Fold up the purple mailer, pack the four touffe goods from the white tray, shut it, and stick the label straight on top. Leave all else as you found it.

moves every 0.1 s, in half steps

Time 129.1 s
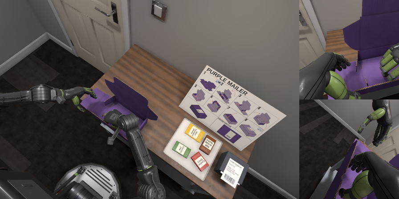C566 R467724313500600500418500557058t515510625i521584626m504584626r488584622l473586609e516694234 L436714337546585475451501413074t515498624i521409626m504409625r488408622l472407608e326688317

R506502501
R518506512502498500500
R541512518506498497500
R563518519509500493500
R575522513511500492500
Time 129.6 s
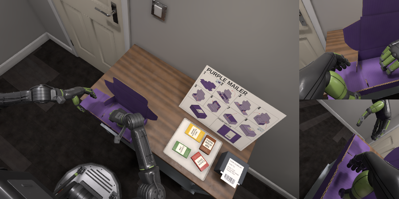C566 R476727317503600503417500556058t515510625i521583626m504584626r488584622l473586609e516694234 L435714338546585475451501413074t515498624i521409626m504409625r488408622l472407608e326688317

R574522509513500492500
R551524505509500495500
R525524502 L500498498
R510522501502500498500
R502520498
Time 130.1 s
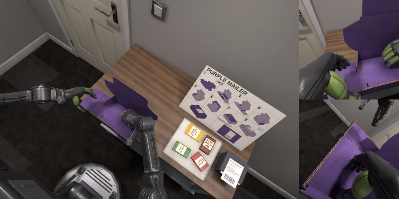C566 R488734320507599510417500556058t515510625i521583626m504584626r488584622l473586609e517696230 L436714338546585475451501413074t515498624i521409626m504409625r488408622l472407608e326688317

R499518496
R501518496i500501500
R501520496i500502500
Ri500503500
hold
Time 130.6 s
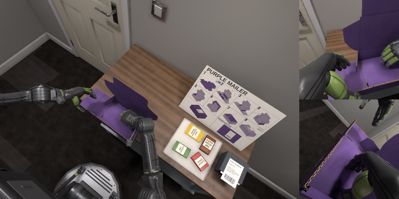C566 R488735320506599512417498556057t515510625i521581625m504584626r488584622l473586609e517697230 L435714337546585475451501413074t515498624i521409626m504409625r488408622l472407608e326688317

hold
Ri501504501 L500514500
Ri501505501 L500532500
L500552502
L501564506
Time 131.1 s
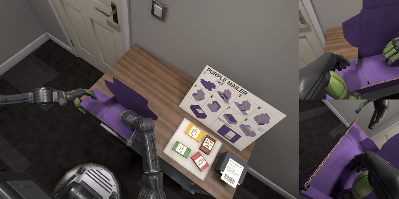C566 R488734320505599512417498556057t515510625i521581625m504584626r488584622l473586609e517697230 L435719338546585475451501413074t515498624i521409626m504409625r488408622l472407608e326691316

Ri501506501 L510558513
L521546521
L537526529
Ri501507501 L549508531t500506500i500494500m500494500r500494500l500495498
L556498512500502500500t500507500i500493500m500493500r500493500e556514520
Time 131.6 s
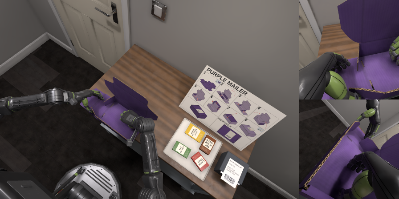C566 R488734320505599512417498556057t515510625i521582625m504584626r488584622l473586609e517697230 L443732344546585475451501413077t515500624i521408626m504408626r488407622l472406607e334698317

L558498485500504502500t500507500l500495498
L556496470500504500500
Ri500508500 L555496462500504500500t503501500
L553496462
Ri500509500 L551498460t505496501i501501500m500501500
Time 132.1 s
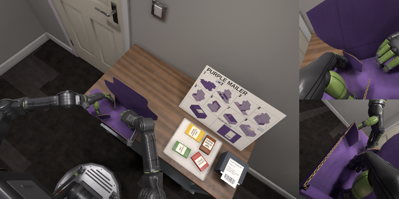C566 R488734320505599512417498556057t515510625i521581626m504584626r488584622l473586609e517697230 L457731337544586473447500415088t511506624i520402626m504402626r488401622l472401605e348702320

L542498468t504492502i501504501m500502500
R499518496i500509500 L527498478t502491502m500503500
Ri500509500 L513498490t501495501m500501500
Lt501500500i500499500
Lt500503499m501498500
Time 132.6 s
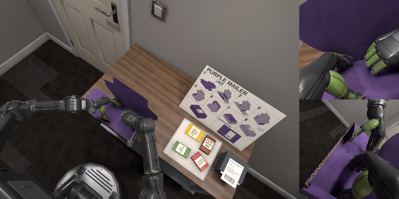C566 R488734320505599512417497556058t515510625i521583625m504584626r488584622l473586609e517697230 L464731332544586473448500415076t515497626i521406627m503405626r488401622l472401605e354705320

Lt500505499i500498499
hold
Li500498499
Lm500498500
Lt500503500
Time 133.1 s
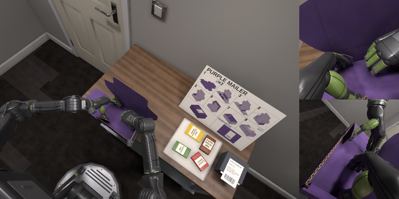C566 R488734320505599512417498556058t515510625i521583625m504584626r488584622l473586609e517697230 L464731332544586473448500415081t515500625i521404625m504405626r488401622l472401605e354705320

Lt500503499
L496498501
hold
hold
hold
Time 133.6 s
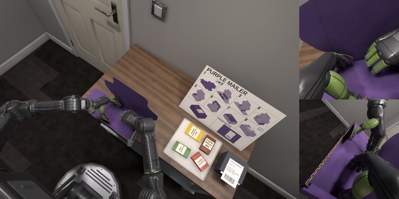C566 R488734320505599512417498556058t515510625i521583625m504584626r488584622l473586609e517697230 L464731333544586473448500415083t515502625i521403625m504404626r488401622l472401605e354705320

L480496513t500502500m500498499
L455492527t500504500i500498500m500497500r500499500l500499499
L433488540504500499500t500506500i500495500m500495500r500496500l500497498
L422484544508498501500t500507499i500494500m500494500r500494500l500496498e427464499
Re500498502 L427480529523492507500t500506499l499494497
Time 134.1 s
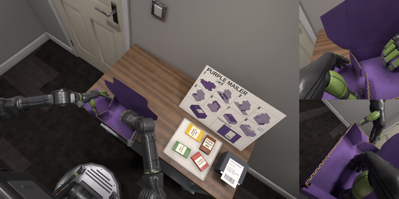C566 R488734320505599512417497556058t515510625i521583625m504584626r488584622l473586609e517697230 L448728342544587479449505414096t515508624i521397625m504398625r488397622l473400605e341699320

L441476509542486510500i500498499
L453474495552482513500i500499500
L458476488557480516500m500499500
L463484479557480516500
L466494473557478516500
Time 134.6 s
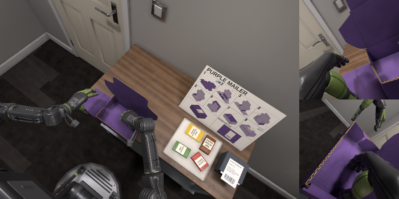C566 R488734320505599512417498556058t515510625i521583625m504584626r488584622l473586609e517696230 L435723341531589532461543418096t515511624i521396625m504396625r488395622l472396603e334700316

Ri500509501 L470508464555474518500
L475520455553470518500
Ri500509500 L477528451553470518500e550566470
L477536451553474515500e538566456
Ri501509499 L475558451553482506500e508572428
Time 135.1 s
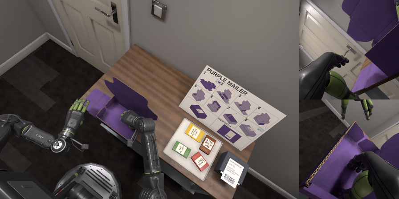C566 R488734320505599512417498556059t515510625i521584626m504584626r488584622l473586609e517696230 L427729331506564577472575440096t515511623i521396625m504395625r488395622l472396603e344717307

L475582453552492498500e488564419
L479596457550500495500e490546433
L485600466541504492500e499540437
L491590483523506495500e507532452
L502574502508502499500e518520473
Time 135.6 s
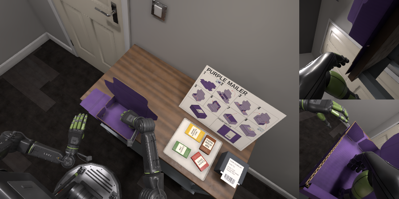C566 R488734320505599512417498556059t515510625i521584625m504584626r488584622l473586609e517696230 L423753323509532594476593471096t515511623i521396625m504395625r488395622l472396603e343730289

L515548522
L523524535
L523508535
L518502528
L508498515
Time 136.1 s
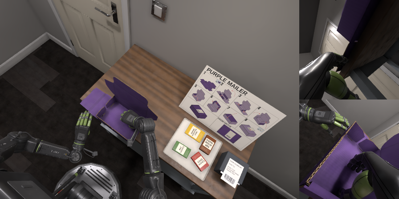C566 R488734320505599512417498556059t515510625i521584625m504584626r488584622l473586609e517696230 L428758330509532594476593471096t515511623i521396625m503396625r488395622l472396603e349732289

L503498506m501500500
Ri501507501
Lm502500500
Ri501506501 L500496502500502500500t500491501i500506501m502506500r500505500l500504502
Ri502506500 L501484506500506500500t500487501i500513501m501512500r500511500l501509505
L501468510498510500500t500494501i500508501m501500500r500507500l500505503
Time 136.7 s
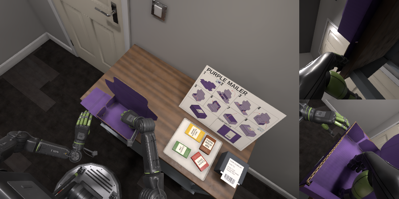C566 R488734320505599512418498557059t515510625i520584626m504584626r488584622l473586609e517696230 L428756331511532594476593471086t515503625i521403626m504402625r488400622l472400605e348731290

L499450510492518501500t500490501i500504500m501501500r500506500l500505502
L499436510486526502500t501476500i500510501m501505500r500504500l500504502
L503426506482532503500t502461496i500519500m500511499e439440549
Ri503503500 L508424497479534505500t502464493i500520499m500509499e442434549
Ri503502500 L511424492477530505500t499518499i501492498m500496500l500499500e453438541
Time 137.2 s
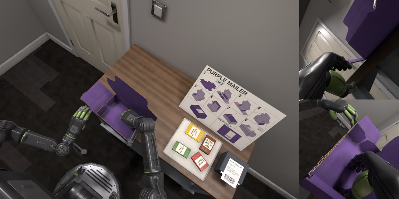C566 R488734320506599512418498557060t515510625i520586625m504584626r488584622l473586609e517696230 L430741332532545584466588466031t516467623i521424626m504417624r488408622l472407608e334718301

Rt500503500i502501500m500499499 L517426491479524505500i501482499m500490501
Rt501508499i501497500m500498499 L525428488483518507500i501475499
Rt501511499i501494500m501497499 L532432487487512508500i501480498m500497500
L542448486490506516500i501487498
Rt500503500i501494500m500499500 L548462485491504524500m500501500
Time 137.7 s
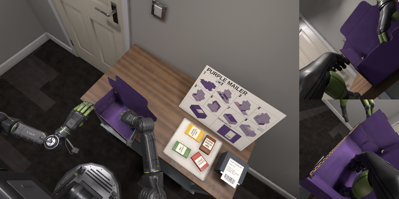C566 R488735320506599512418498557050t515519624i520586625m504581625r488584622l473586609e517696230 L437724329538560570454578458078t515498624i521402624m504408625r488408622l473408608e334711308

Rt500498500m500501500 L545470489491512534500i500498499e548484537
Rt500496501 L536478495488524540500i500501500
Rt500495501i501496501 L524482498484534543500i501503500
Rm500501501 L518486501480540541500i502503501
Rt500496500 L515492504479546535500i502504501
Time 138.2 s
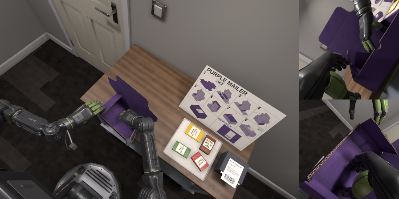C566 R487734320506599512418498557052t515515625i519583625m504582625r488584622l473586609e517696230 L445719328528580554421551466077t515498624i520404624m504409625r488408622l473408608e340699319

L511502504478550528500i503503501
Rt500497500 L507506505477552522500i503503501
Ri502499500 L507506505478552517500t500495500i502507501m500505500r500504500l500503501e485422518
Rt500497500i502500500m500501499 L509504507484548513500i500507500e501422520
Rm500501500 L509502509487542510500i500506500r500505500e509438517
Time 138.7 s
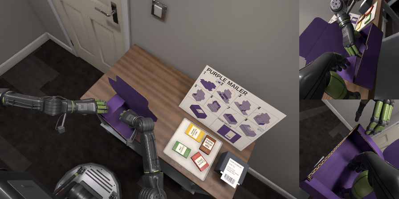C566 R488735320506599512418498557056t515512624i519584625m504583626r488584622l473586609e517696230 L448720329529592525405530503069t515495624i521409625m504412625r488411622l473411609e335678325

Ri502499501 L509504509491540507500i500501500m500501500e518460514
Rt501497500i503499501 L509506509495540507500t500494501i500503501m500502500e520480511
L512504510497542505500t500499500i500503500m500501500l499497499e530506510
Rt500499500 L513504508496542503500i500504500e529532506
Rt500501500i503498501 L511504506498538502500m500499500e535540505
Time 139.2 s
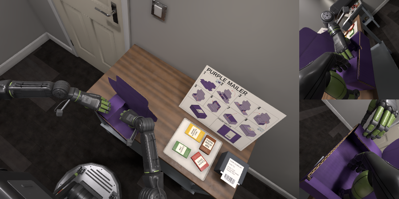C566 R488734321506599512418498557060t515509624i520584625m504584626r488584622l473586609e517696230 L451721332531595508411526537062t515491624i521413625m504414625r488413622l473412610e341675328

L508504503498532502500i501502500
L506502499498518500500
hold
hold
L500500498502502502500t500498500i500502500m500501500r500501500l500499500
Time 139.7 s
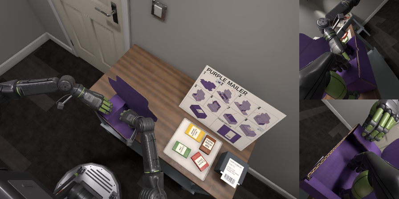C566 R488734321505599512418497557059t515510624i521584626m504584626r488584622l473586609e517696230 L452722333532595502417527549063t515492624i521415625m504413625r488413622l473412610e345679328

L505506503500506502500t500496500i500503500r500502500l500501500
L511514504499512504500t501490500i500506500m500503500r500506500l500506500
Ri503497500 L513526506499512510500t501478498i500513500m500506499
L513534506503510518500t502475496i499515499m500508499r500506500l500506499
L509532505505506523500t501477495i499514498m500508499r500505500l500504499
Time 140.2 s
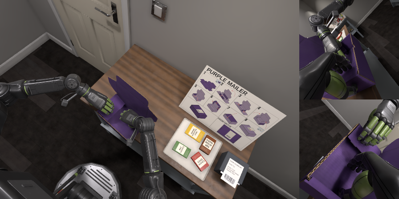C566 R488734321506599512418497557059t515510624i521584625m504584626r488584622l473586609e517696230 L454727334524597500420520557041t516477623i521423625m504419625r488419622l473418609e353681330

L502528502508500527500t501486497i499509499m500504500
L502522500507500523500t501483496i500513498m500508499r500508500l500507500
L504518499505502518500t502485496i500512498m500508499r500508500l500507500
L502514500500504512500t502483495i500511498m500509499r500508500l500508500
L502508500497508507500t502482494i500508498m500507499r500506500l500506500
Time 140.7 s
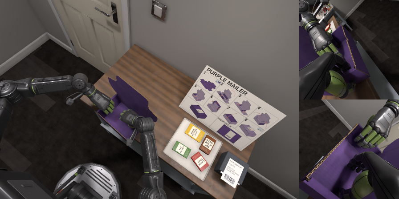C566 R488734321506599512418498557058t515510624i521583625m504584626r488584622l473586609e517696230 L453732336506600504419503559020t516468622i521434624m504431624r488430622l473428609e361678331

L500508502497510505500t502481494i499510498r500504500
L498508502497510505500t501480493i499512497m500504499r500504500l500503500
Ri503497501 L498510502497510505500t501479493i499514497m500505499r500505499l500503500
L497510505496508503500t501478492i500516496m500506499r500505498
L495510507496504499500t501477491i500517495m500507498r500505498l500502500
